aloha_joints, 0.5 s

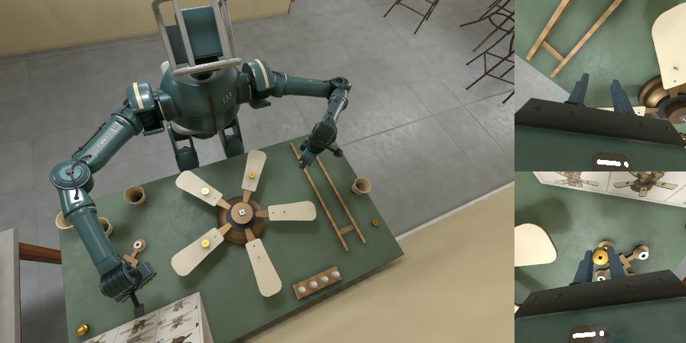R joints 105 45 -115 62 -74 82 -7, 572 -379 130, 0 0 -100, 36 -93 1, 25. L joints 91 70 -74 119 98 -104 -95, 375 304 195, 0 0 -100, 57 -82 0, 40. Torso joints 327. Base. Camera 681 -127 1024, -36 25 -90, 37 92 11
[1.581, 1.221, -1.298, 2.082, 1.710, -1.816, -1.657, 0.37, 1.827, 0.777, -2.007, 1.088, -1.294, 1.432, -0.118, 0.23, 0.327, 0.000, 0.000, 0.000]

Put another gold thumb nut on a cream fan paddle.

[1.580, 1.223, -1.298, 2.082, 1.710, -1.815, -1.659, 0.37, 1.843, 0.775, -2.001, 1.084, -1.292, 1.456, -0.119, 0.00, 0.327, 0.000, 0.001, 0.000]
